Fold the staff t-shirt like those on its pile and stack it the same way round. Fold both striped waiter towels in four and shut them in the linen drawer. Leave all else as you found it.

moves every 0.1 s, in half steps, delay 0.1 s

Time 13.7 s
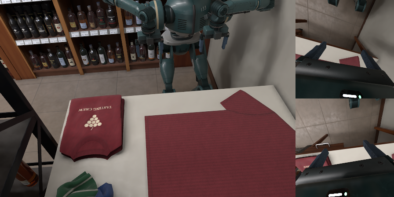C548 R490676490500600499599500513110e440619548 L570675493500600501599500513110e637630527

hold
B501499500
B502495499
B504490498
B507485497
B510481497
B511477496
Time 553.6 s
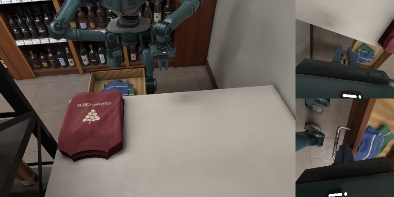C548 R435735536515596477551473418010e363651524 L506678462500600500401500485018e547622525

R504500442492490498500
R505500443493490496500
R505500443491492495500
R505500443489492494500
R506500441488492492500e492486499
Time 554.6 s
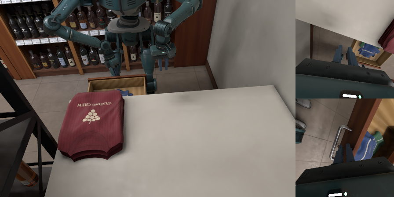C548 R435736513528591470560459431010e357645525 L505678462500600500401500485018e547622525

R507496444488492492500
R510496442486492491500
R510494442486494491500e491510508
R509494444487494489500e485518514
R509494444485494487500e484520516
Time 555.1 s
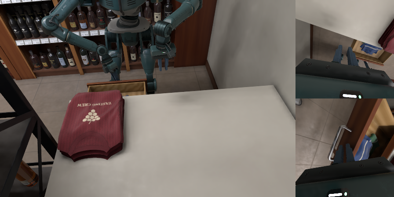C548 R436736502535587465561450438010e354647527 L505678461500600500401500485018e547622525

R511494447484496484500
R511492447484498484500e486528519
R510492449484498484500e484536524
R511492447482498484500e485540527
R511490447482500484500e489542528
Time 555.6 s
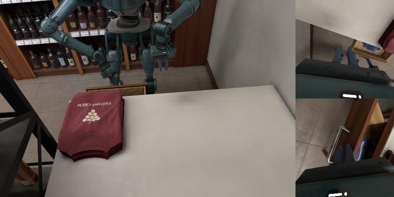C548 R436737492546578458556437446010e350654533 L505679461500600500401500485018e547622525

R511490447482500484500e491542529
R511488447482498484500e496540526
R510486449482498484500e497544529
R510486449482498484500e501546530
R510486449483500486500e507542525
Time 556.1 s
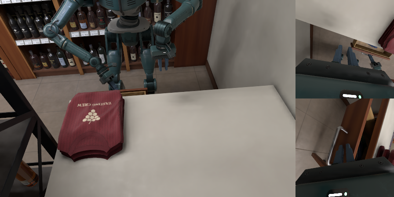C548 R437737482555566450548425454010e348665540 L506679461500600500401500485018e547623525

R511484447483502486500e513536519
R509484444485504487500e516534516
R509484444485506487500
R507484452487504489500
R506484462490504491500
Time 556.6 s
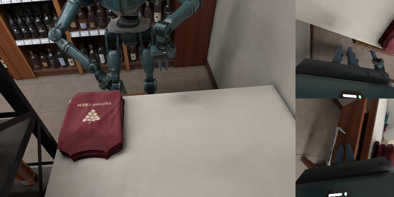C548 R437737472559557443541418460010e351672544 L506679461500600500401500485018e547622525

R505484470
R504484480493502496500
hold
hold
hold
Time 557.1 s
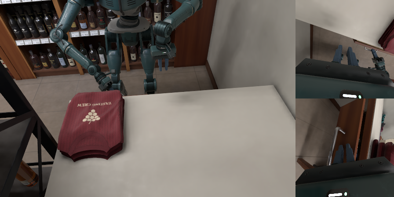C548 R437737471560555442539417461010e352673544 L506679461500600500401500485018e547622525

R504484482
R504484480e506504500
R505484477494500498500e508502496
R504484474494498498500e509500492
R504486474e509498490
R504486474e509496490
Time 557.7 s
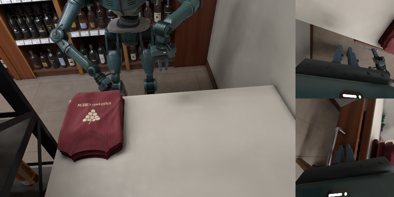C548 R437737468561555443539416462010e353673543 L506679461500600500401500485018e547622525

R504486474497498497500e510496488
R504488474e510496488
R506488475
R506488475494500498500
R506488475
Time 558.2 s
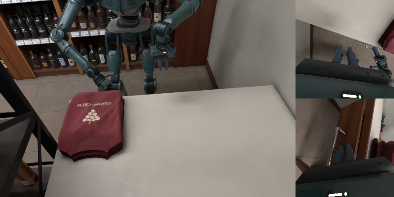C548 R437737466562555443540416462011e355671540 L506679461500600500401500485018e547622525

R506488475
R506488475497500497500
R505488477
R505488477
R505488477496500499500
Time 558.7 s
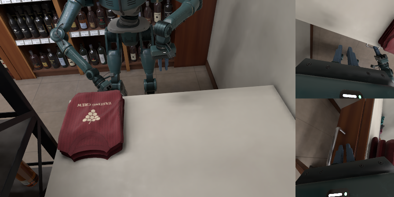C548 R438737462562554444540416463011e356669537 L506679461500600500401500485018e547622525

R506488475
R506488475
R506488475
R500500500500500500500
hold
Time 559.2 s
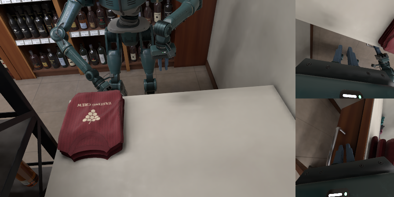C548 R438738462563555445541416463013e357667535 L506679461500600500401500485018e547622525

hold
hold
hold
hold
R499494504500500500500
R494486513
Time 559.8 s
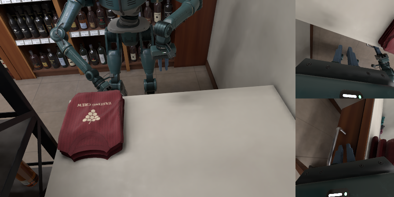C548 R438738462563555445541416463012e357667536 L506679461500600500401500485018e547622525

R488480524501500503500
R483478532503498505500
R483476534503498505500e462490521
R483474532503498503500e464490522
R487480527e472490516
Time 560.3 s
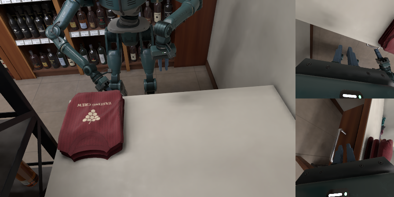C548 R434732469561558446543418462013e348665541 L506679461500600500401500485018e547622525

R490484518501498503500e482492511
R496492511e490494505
R499498504
hold
hold
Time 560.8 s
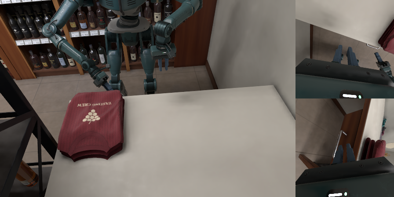C548 R432729472561559447545419462013e345664542 L506679461500600500401500485018e547622525

R499490508501500503540 L500500506500500500540
R501476517505498506540 L502498513500500500540
R500460527510498509540 L504496520500500500540
R500450534511496512540 L505496525500500500540
R499446537512496514540 L505498529500500500540
